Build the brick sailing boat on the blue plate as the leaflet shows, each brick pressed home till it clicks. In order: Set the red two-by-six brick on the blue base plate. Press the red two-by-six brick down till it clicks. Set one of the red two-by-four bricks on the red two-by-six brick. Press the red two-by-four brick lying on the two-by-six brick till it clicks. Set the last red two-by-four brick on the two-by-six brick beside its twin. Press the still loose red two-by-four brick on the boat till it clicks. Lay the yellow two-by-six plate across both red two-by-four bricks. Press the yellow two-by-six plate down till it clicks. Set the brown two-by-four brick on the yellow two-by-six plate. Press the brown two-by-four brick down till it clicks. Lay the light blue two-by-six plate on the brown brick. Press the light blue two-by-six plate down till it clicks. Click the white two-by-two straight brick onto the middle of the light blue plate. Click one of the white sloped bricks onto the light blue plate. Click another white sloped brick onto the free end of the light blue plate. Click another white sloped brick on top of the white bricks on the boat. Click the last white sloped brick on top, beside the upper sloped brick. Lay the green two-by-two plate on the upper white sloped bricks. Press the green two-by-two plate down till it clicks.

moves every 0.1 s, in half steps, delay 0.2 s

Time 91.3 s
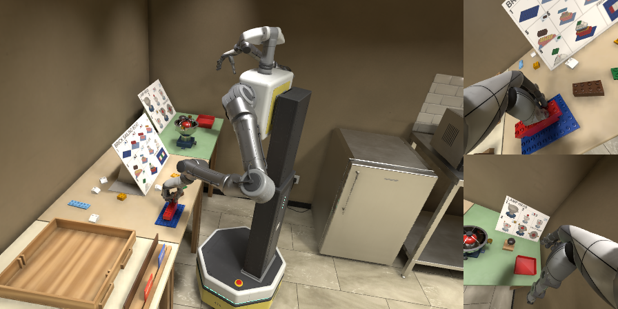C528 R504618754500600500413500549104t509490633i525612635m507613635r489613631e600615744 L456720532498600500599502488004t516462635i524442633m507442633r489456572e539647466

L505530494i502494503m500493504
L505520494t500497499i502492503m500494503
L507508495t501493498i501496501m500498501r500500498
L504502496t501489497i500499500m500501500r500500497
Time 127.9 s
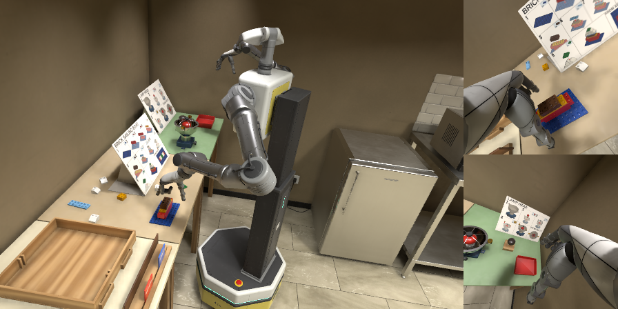C528 R504618753500600500413500549104t509490633i525612635m507613635r489613631e600615744 L455707523501600501599499488071t509509633i516391635m507453580r489457571e537631458

L432458501500468500500t502489500e439570518
L411464502498462499500t502490497i500505499e398568516
L396470501497460501500t502490494i500507496e370556517
L392470501497460501500t503490491i500510493e364548525
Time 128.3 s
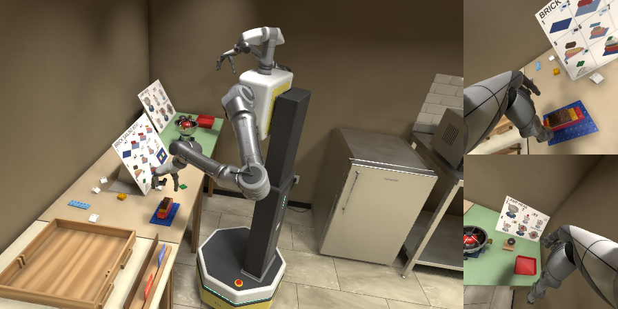C528 R504618753500600500413500549104t509490633i525612635m507613635r489613631e600615744 L446697523501600501600499504054t511497634i516402635m507453580r489457571e532641461

L389472502497460501500t503490491i500510491e363546536
L390474505499460502500t501495495i500510492e365536541
L390476505500460500500t501497497i500504495e358498531
L388478504498460499500i500503498e352462522
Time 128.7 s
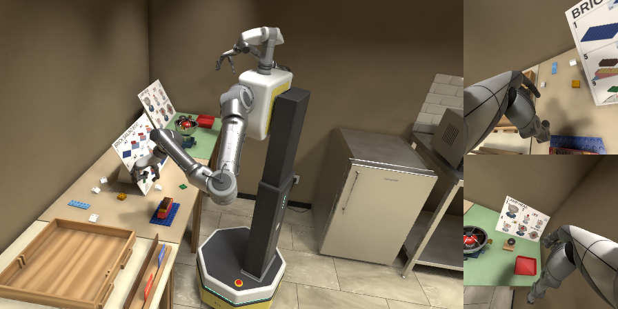C528 R503618753500600500413500549104t509490633i525612635m507613635r489613631e600615744 L421690524501600501593499536032t514482624i517414627m507453580r489457571e500653468

L389482502497460501500i500501499e359442522
L392486501497460501500t500499500e370440531
L392488501499460502500t499501503i500502500e379442540
L391490503499460502500t500495501i501507498m500500498r500500498e388446549
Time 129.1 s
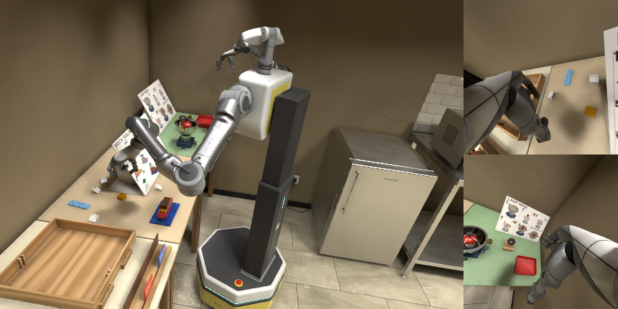C528 R504618753500600500413500549104t509490633i525612635m507613635r489613631e601615744 L401687525501600501581499558029t514481622i517419624m507453580r489457571e477647472

L393496504499460502500t500501500i500501500m500501500r500499500e394452558
L393500504499462502500t500495498i500504499m500500499r500500499e404460566
L395510503501462503500t500500499i499496501m500500501r500500501e411470574
L400522503501462503500m500500501e418478582
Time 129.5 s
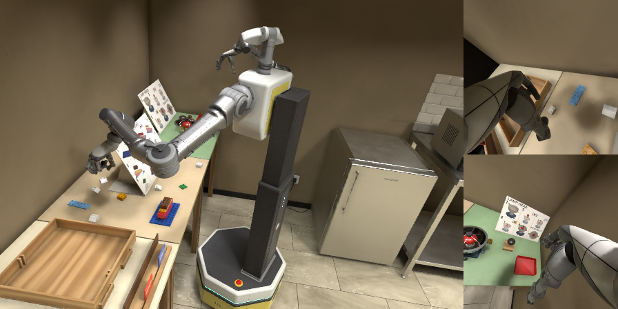C528 R504618753500600500413500549104t509490633i525612635m507613635r489613631e601615744 L375686525501600500558500581025t515480623i517423623m507453579r489456571e448634485

L411546502499462502500e428490589
L428572504499466502500e439496590
L455594504501476503500e453506579
L476606503501486503500e471520566
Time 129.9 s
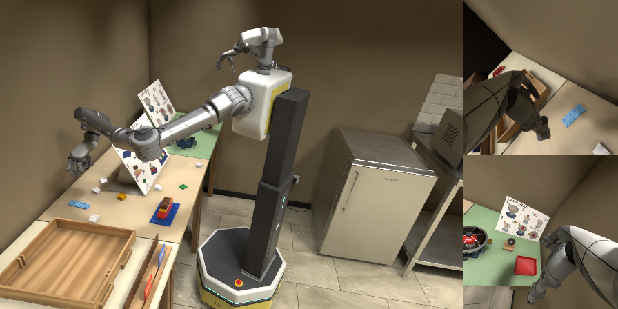C528 R503618753500600500413500549104t509490633i525612635m507613635r489613631e601615744 L355693525501600500533500594026t515479622i517420623m507453580r489456571e433630502

L491604500501492503500
L497592501501496503500
L501576503
L504560504e494524535
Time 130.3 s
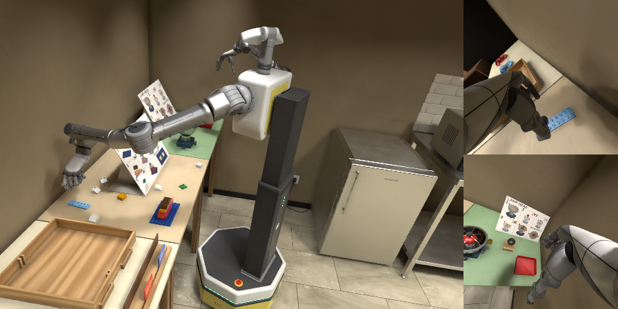C528 R503618753500600500413500549104t509490633i525612635m507613635r489613631e601616744 L349713525501600500522500597026t515479622i517420623m507453580r489456571e429635514

L505536503e496510521
hold
hold
L504500500500500500500
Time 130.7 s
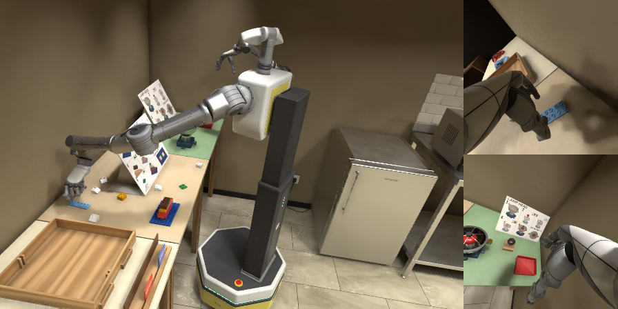C528 R503618753500600500413500549104t509490633i525612635m507613635r489613631e601616744 L349723526501600500522500597026t515479622i517420623m507453580r489456571e428638517

hold
L502502501
L503518499
L504534500
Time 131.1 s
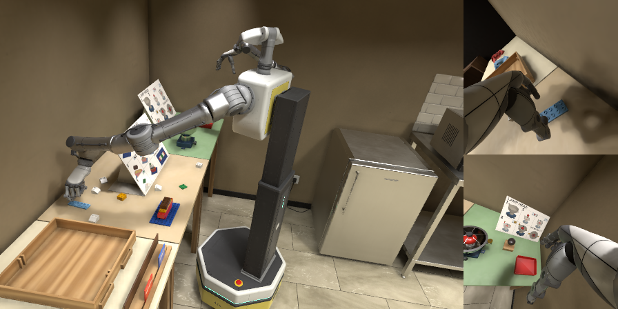C528 R504618753500600500413500549104t509490633i525612635m507613635r489613631e601615744 L349724526500600500522500597026t515479622i517420623m507453580r489456571e428638518

L504542500
L504538500
L503530499e494508529
L503522499e494502526
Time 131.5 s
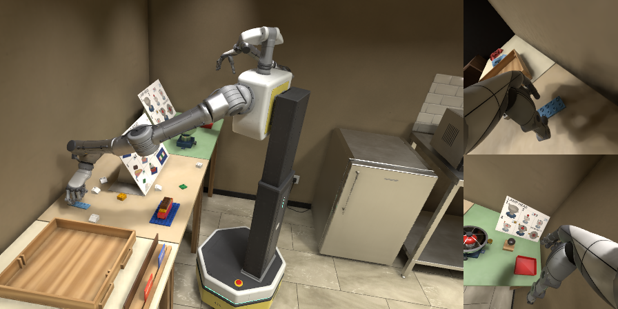C528 R504618753500600500413500549104t509490633i525612635m507613635r489613631e601615744 L349731526501600500522500597026t515479622i517420623m507453580r489456571e428642522

hold
L503502499
hold
hold
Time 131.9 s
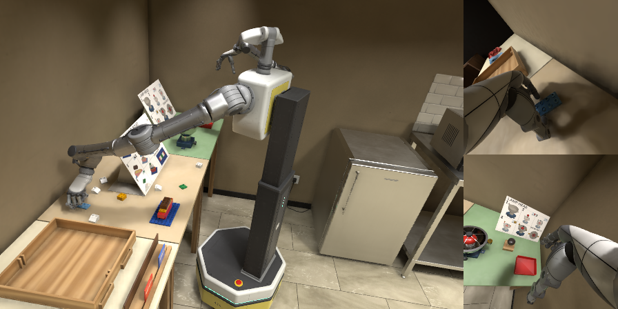C528 R504618753500600500413500549104t509490633i525612635m507613635r489613631e601615744 L349735526500600500522500597026t515479622i517420623m507453580r489456571e428642525

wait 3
L503496499
hold
hold
L503498499
hold
Lt501496500i501503500
Lt501495500i501505500
Lt501495500
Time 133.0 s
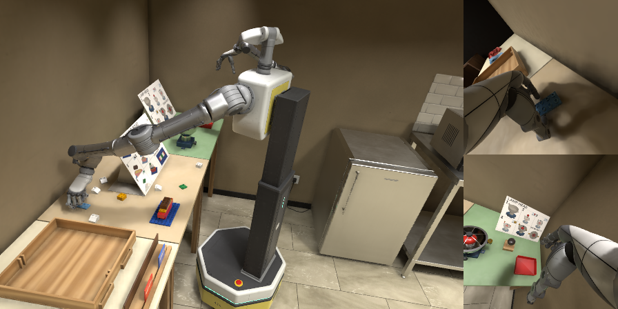C528 R504618753500600500413500549104t509490633i525612635m507613635r489613631e601615744 L349735526500600500523500597026t515479622i517420623m507453580r489456571e428642524

Lt501495500i500505500
Lt501495500i500505500
Lt501495500
Lt501495500i501505500
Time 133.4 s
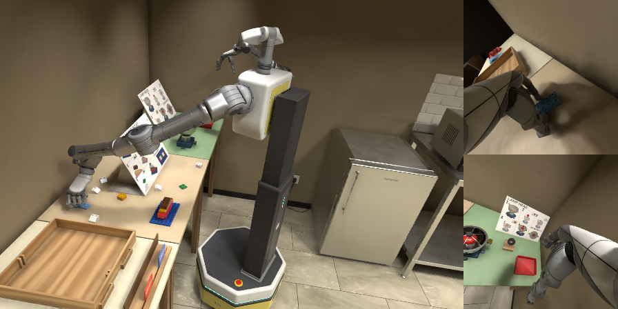C528 R504618753500600500413500549104t509490633i525612635m507613635r489613631e601615744 L349735526500600500523500597017t516472622i517426623m507453580r489456571e428642524

Lt500499500i500501500
L503500499t500497499i500504499m500500498r500500498
Lt500496498i500504498m500500496r500500497
Lt501495498i501505498r500500497
Lm500500497r500500497
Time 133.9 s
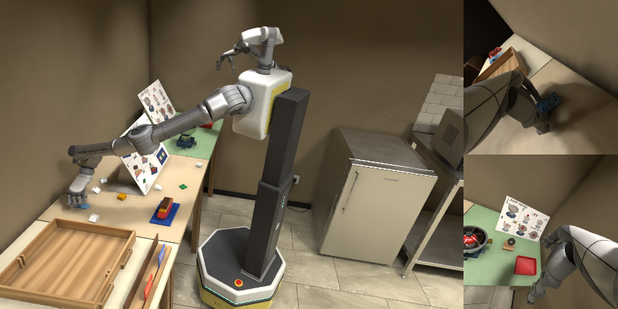C528 R504618753500600500413500549104t509490633i525612635m507613635r489613631e601615744 L349735526500600500522500597013t516470622i518428623m507453578r489456569e428642524

Lm500500497r500500497
Lm500500497r500500497
hold
Lm500500497r500499498
hold
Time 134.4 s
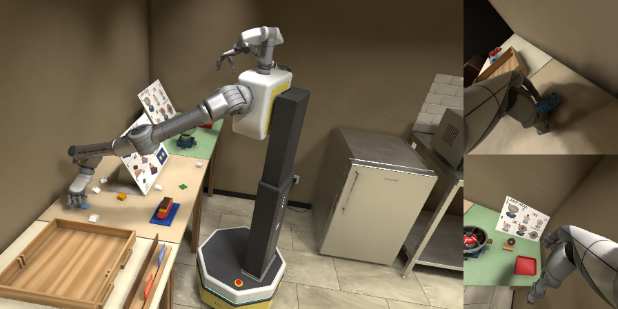C528 R504618753500600500413500549104t509490633i525612635m507613635r489613631e601615744 L349735526500600500522500597013t516470622i518429623m507453574r489456565e428642525

hold
L503498499m500499499r500499499
Le502510505
hold
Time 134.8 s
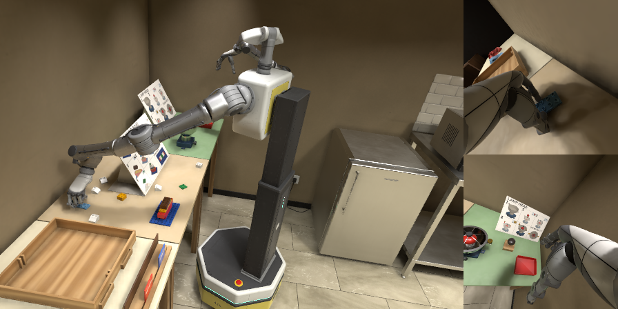C528 R504618753500600500413500549104t509490633i525612635m507613635r489613631e601615744 L349735526500600500522500597013t516470622i518429623m507453571r489455564e428642524

L503498499e506514505
L501490498e504508500
L503482499
L501468498
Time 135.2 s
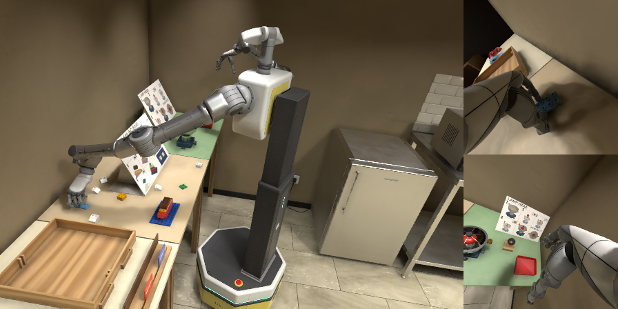C528 R504618753500600500413500549104t509490633i525612635m507613635r489613631e601615744 L350734526501600500522500597013t516470622i518429623m507452571r489455563e429644524

L502456501
L504440502
L504430504499502497500
L507416504499504497500
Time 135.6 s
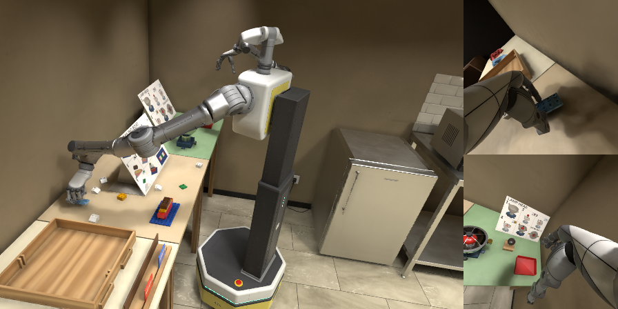C528 R504618753500600500413500549104t509490633i525612635m507613635r489613631e601615744 L350726526500600500523500597013t516470622i518429623m507452571r489455563e429640518

L513410505501506498500
L523408503500508500500
L535414502500514500500e516460441
L555426499500520500500
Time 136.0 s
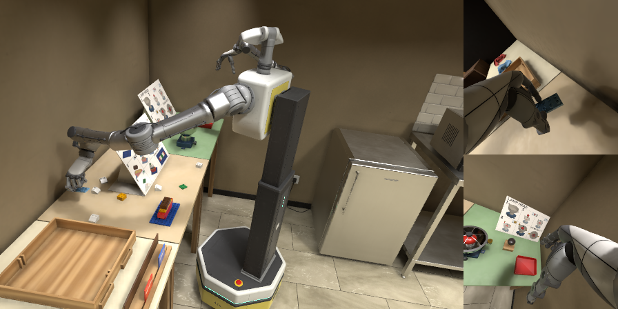C528 R503618753500600500413500549104t509490633i525612635m507613635r489613631e601615744 L352708527500600499527501596013t516470622i518429623m507452571r489455563e430631508

L573442497503524499500
L585458496503526499500
L591472497502528501500
L594480496502528501500
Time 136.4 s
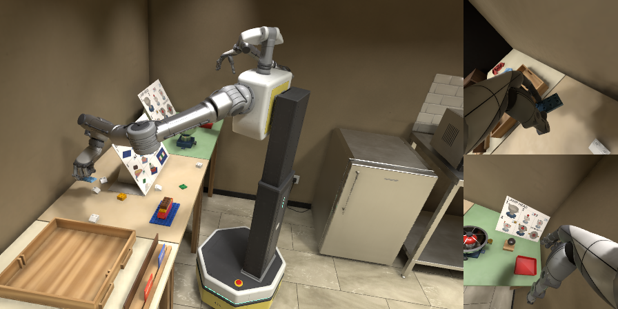C528 R504618753500600500413500549104t509490633i525612635m507613635r489613631e601615744 L365696527499600500542501591013t516470622i518429623m507452571r489455563e438622492

L597484495502528501500
L598486493503528499500
L598490493503528499500
L597494495503528499500
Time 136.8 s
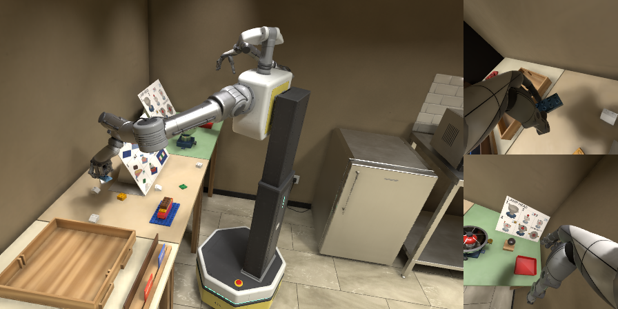C528 R504618753500600500413500549104t509490633i525612635m507613635r489613631e601615744 L382693527496600500557502582013t516470622i518429623m507452571r489455563e445614482

L598496493502528501500
L598498493504530502500
L598500493504530500500
L595502494504532500500
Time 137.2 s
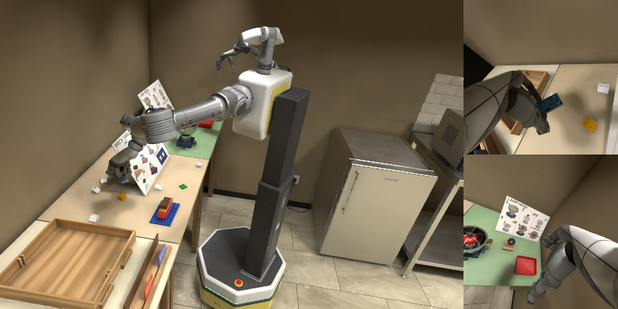C528 R504618753500600500413500549104t509490633i525612635m507613635r489613631e601615744 L404691526495600503575502567013t516470622i518429623m507452571r489455563e455598472

L593504493502532501500
L589506493502532501500
L581510494504532500500
L577512494504532500500
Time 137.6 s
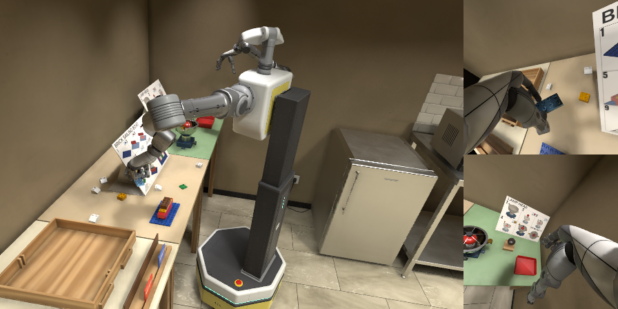C528 R504618753500600500413500549104t509490633i525612635m507613635r489613631e601615744 L421692525494600505586502550013t516470622i518429623m507452571r489455563e460589470

L567514496504530500500
L547514499503520499500e516502490
L525510499503512499500e528516480
L517506497501508498500e538522474
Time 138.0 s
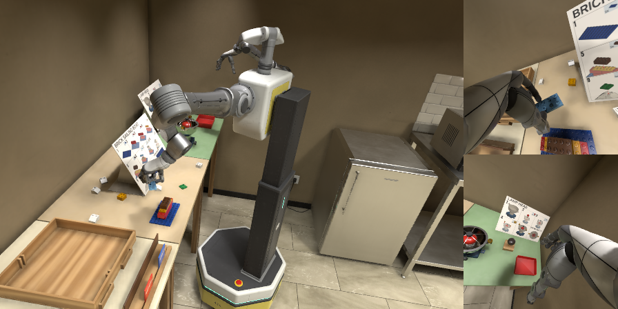C528 R504618753500600500413500549104t509490633i525612635m507613635r489613631e601615744 L435695525496600509595502530013t516470622i518429623m507452571r489455563e463581469

L516506499502508501500e550536467
L517506497502506501500e559542463
L514502494502506501500e569540461
L514502494500506500500e570542464
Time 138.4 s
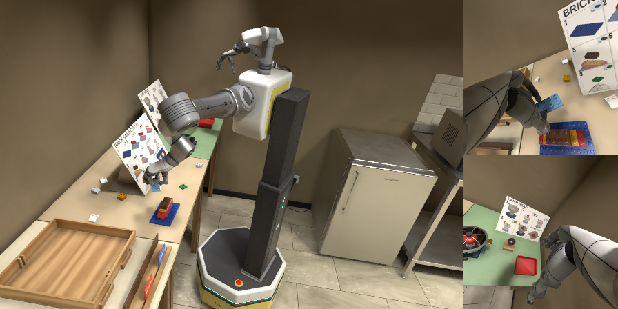C528 R504618753500600500413500549104t509490633i525612635m507613635r489613631e601615744 L439697525497599510597501524013t516470622i518429623m507452571r489455563e473588462

L514504494499506502500e571544466
L524510497501514503500e599560463
L543518495504524502500e640570463
L553526493504530502500e647566471
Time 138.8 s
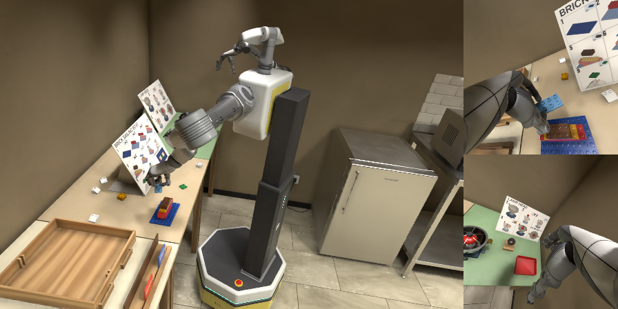C528 R504618753500600500413500549104t509490633i525612635m507613635r489613631e601615744 L442697524497599510598501519013t516470622i518429623m507452571r489455563e484594457

L554532491505530503500e626548486
L545536496505528503500e589534496
L532544498504526500500e558530500
L520546501503518499500e537536503
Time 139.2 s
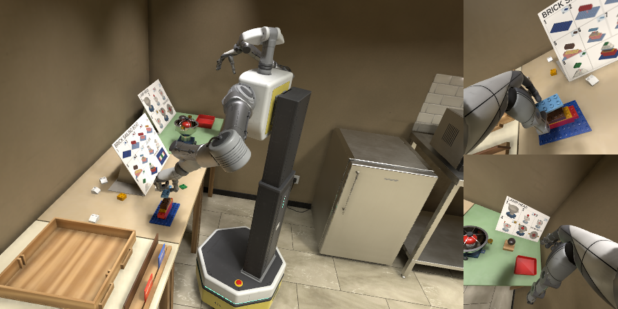C528 R504618753500600500413500549104t509490633i525612635m507613635r489613631e601615744 L452703523498599513600502499013t516470622i518429623m507452571r489455563e511606451

L510542498503510499500e529540506
L505528498e521530504
L503512499502502501500e510514503
hold
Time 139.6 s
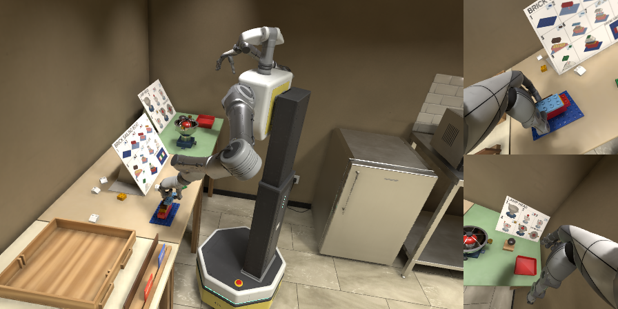C528 R503618753500600500413500549104t509490633i525612635m507613635r489613631e600615744 L455713523500599514599502488013t516470622i518429623m507452571r489455563e521615452

hold
L501496498
L498476499e505488498
L493460501503498499500e510484498
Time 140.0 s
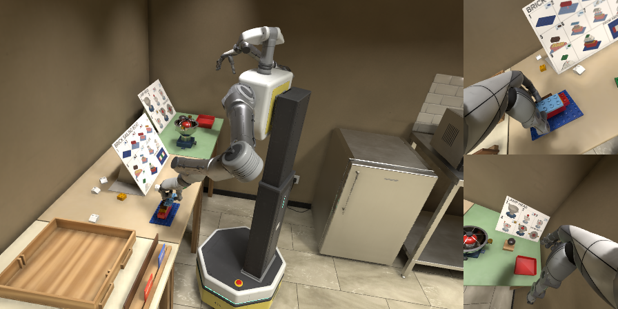C528 R504618753500600500413500549104t509490633i525612635m507613635r489613631e600615744 L455713523499599514599503487013t516470622i518429623m507452571r489455563e522615452

L479478505504498497500e503506499
L468508506505496498500e495536506
L473532504e506556510
L488536501e519554512
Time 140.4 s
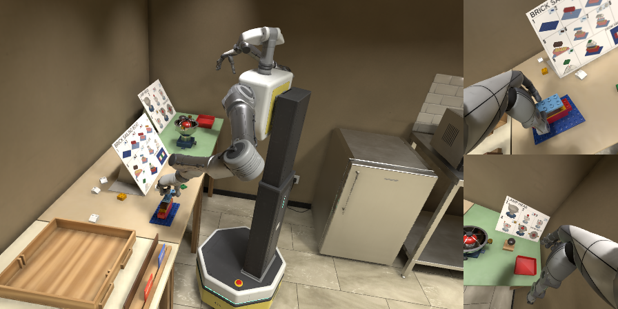C528 R504618753500600500413500549104t509490633i525612635m507613635r489613631e600615744 L451709525500599517599502489013t516470622i518429623m507452571r489455563e522617453

L500524500e516534508
L503508499502500501500e507512504
Le502502501
hold
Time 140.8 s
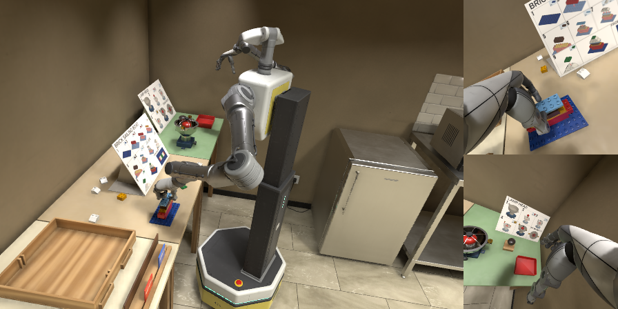C528 R504618753500600500413500549104t509490633i525612635m507613635r489613631e600615744 L449714525500598517599502490013t516470622i518429623m507452571r489455563e524624454

hold
L501500498502502501500e502500501
L501502498504502500500e504500500
L501502498503502499500e505506503
L501504498e509512505
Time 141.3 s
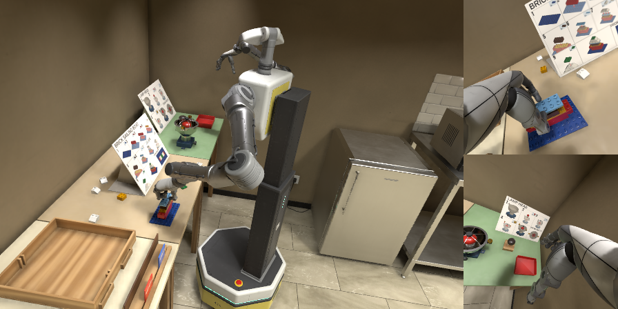C528 R504618753500600500413500549104t509490633i525612635m507613635r489613631e600615744 L449714525500598519599502489013t516470622i518429623m507452571r489455563e525624454

L500506500e512518506
L500510500e511518505
Le507512504
hold
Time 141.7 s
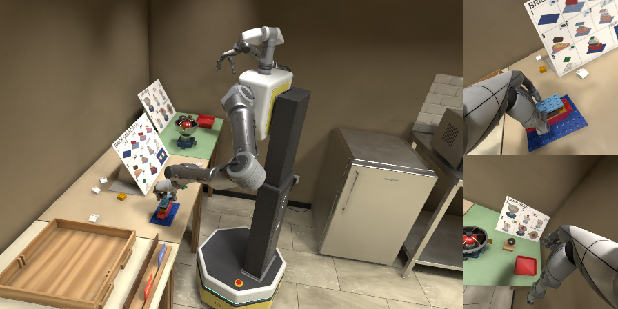C528 R504618753500600500413500549104t509490633i525612635m507613635r489613631e600615744 L449716525501598519599502488013t516470622i518429623m507452571r489455563e527627455

hold
L501500498t501496500i500503499
L501498498t500499500i500501500
Lt500501500i500499500
L501498498
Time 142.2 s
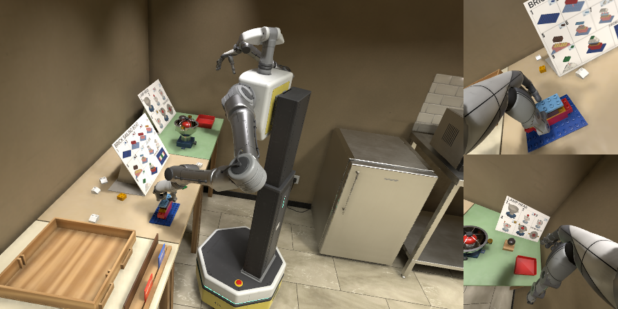C528 R504618753500600500413500549104t509490633i525612635m507613635r489613631e600615744 L449716525501598519599502488013t516470622i518429623m507452571r489455563e527627455

L503496499t500502500i500498500
L503494499497500501500t499504500i499496500m500501503r500501503
L500492500488500501500t499506500i499495500m500501506r500501505
L498490499479500501500i499495500m500500506r500501506
L499490497475500501500m500500506r500501505
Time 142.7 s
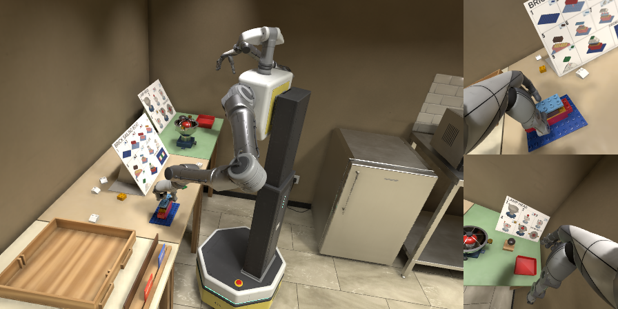C528 R504618753500600500413500549104t509490633i525612635m507613635r489613631e600615744 L449715525501598519599502488016t516472622i518427623m507452571r489455564e527627455

L499490497475500501500
L501494498484500501500
L501498498493500501500m500500501r500500501
hold
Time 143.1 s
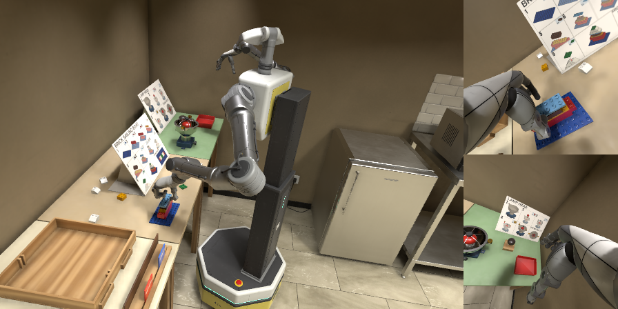C528 R504618753500600500413500549104t509490633i525612635m507613635r489613631e600615744 L448713524500600501599500488023t515477622i517422623m507453579r489456570e527633457

hold
Lt500498500i500501500
Lt501495500i501505500
Lt501492500i501508500
Lt502490500i501510500
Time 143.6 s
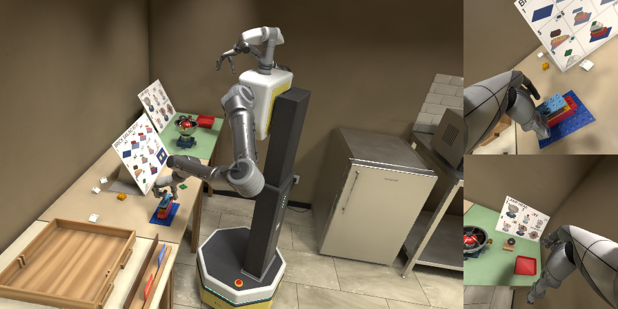C528 R504618753500600500413500549104t509490633i525612635m507613635r489613631e600615744 L448714524500600500599500488023t515477622i517422623m507453580r489456571e527633457

Lt502489500i501511500
Lt500498500i500502500
Lt501490497i502510496m500500498r500500498
Lt500499500i500502500m500500501r500500501
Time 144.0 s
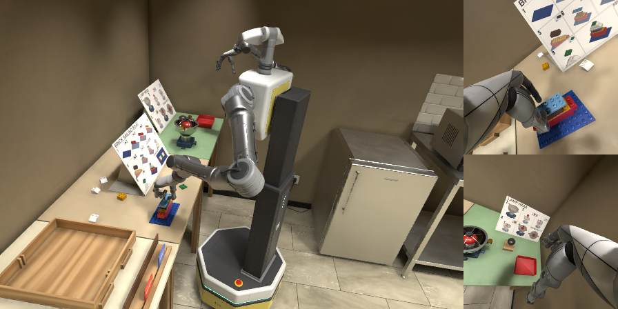C528 R504618753500600500413500549104t509490633i525612635m507613635r489613631e600615744 L448714524500600500599500488005t517464622i518434623m507453580r489456571e527633457

Lt500497501i500503501m500500501r500500501
Lt500498500i500502500m500500501r500500501
L503504499t501487496i502513494m500500497r500500497
L503510499t500499500i500500501m500499500r500500499
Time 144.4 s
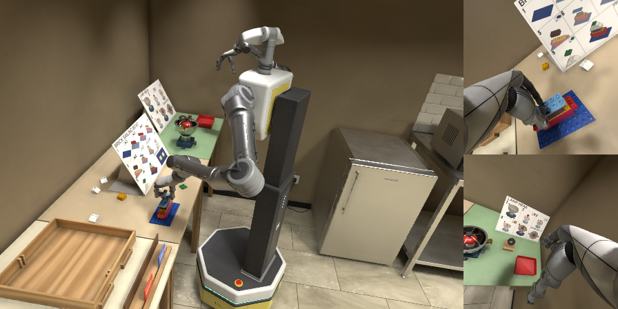C528 R504618753500600500413500549104t509490633i525612635m507613635r489613631e600615744 L448714524500600500599500488000t518462622i519437623m507453580r489456572e527633457

L501516498t500495499i501504499m500500499r500500499
L501518498500502500500t499505502i499495503m500500502r500500502
L501526498t499505502i499495503
L501530498t499506503i499494504
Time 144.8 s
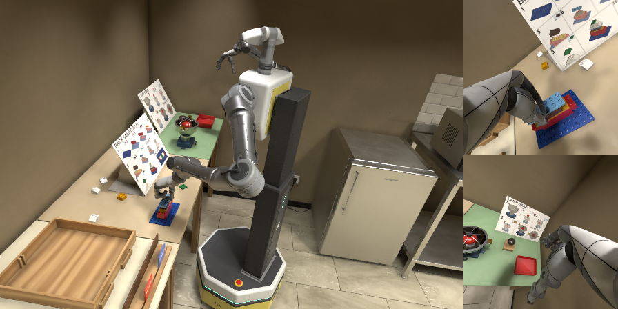C528 R504618753500600500413500549104t509490633i525612635m507613635r489613631e600615744 L449715524500600500599500488000t519456620i520443621m507453578r489456570e527634458

Lt498507504i498493505
L503526499t499503503i499496504r500500499
Lt500498501i500501501m500499498r500500497
L503522499t500493499i501505499m500500496
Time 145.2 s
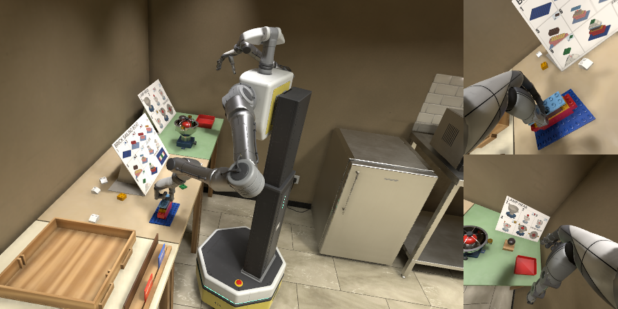C528 R504618753500600500413500549104t509490633i525612635m507613635r489613631e600615744 L448716524499600500599501487000t519457619i520443620m507454580r489456572e526634458

L503512499t500492498i501507498r500500497
L503500499t500492499m500500497r500500497
L502494501t500492499m500500497r500500497
L502488501t500493498i501505498m500500497r500500497
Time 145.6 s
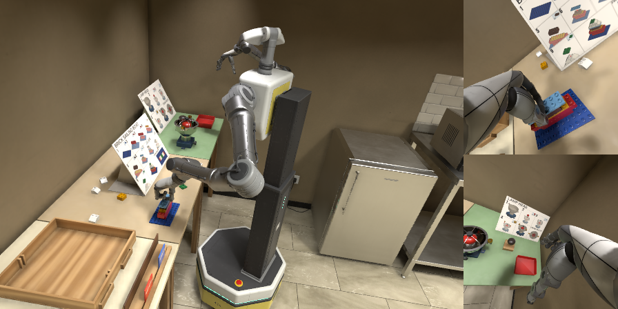C528 R504618753500600500413500549104t509490633i525612635m507613635r489613631e600615744 L448716524500600500599500487000t519457619i520444620m507453576r489456568e526634458

L503482499t500495499i500503499m500500497r500499497
L503476499t499505502i499494503m499500507r500500506
L501468498r500501506e502486496
L501476498i499495502r500501506
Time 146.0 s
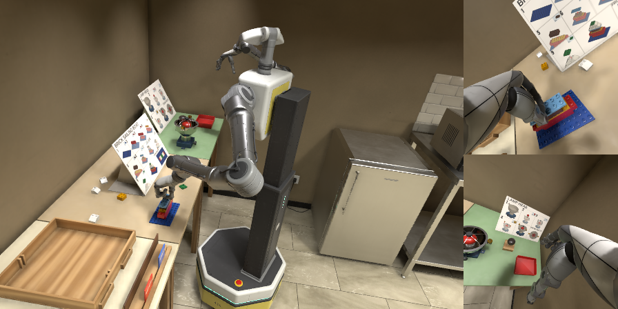C528 R504618753500600500413500549104t509490633i525612635m507613635r489613631e600615744 L449713524500600500599500487000t519456621i520443622m507453574r489456565e526632457

Lm500499502r500500502
hold
L501496498t500503500i500498500
L501490498t499506500i499494500
